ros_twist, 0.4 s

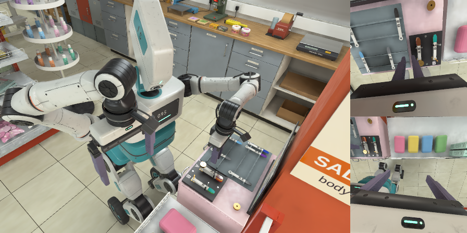R 336 -285 307, 0 0 -100, 0 -100 0, 128. L 394 82 66, 0 0 -100, 16 -99 0, 20. Base. Camera 645 -452 785, -51 54 -67, 69 72 6

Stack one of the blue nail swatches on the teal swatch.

right_twist: {linear: {x: 0.000, y: 0.000, z: 0.000}, angular: {x: 0.00, y: 0.00, z: 0.00}}
right_gripper: {position: 0.128}
left_twist: {linear: {x: -0.050, y: 0.223, z: -0.007}, angular: {x: 0.00, y: 0.00, z: 0.00}}
left_gripper: {position: 0.020}
cmd_vel: {linear: {x: 0.000, y: 0.000}, angular: {z: 0.000}}
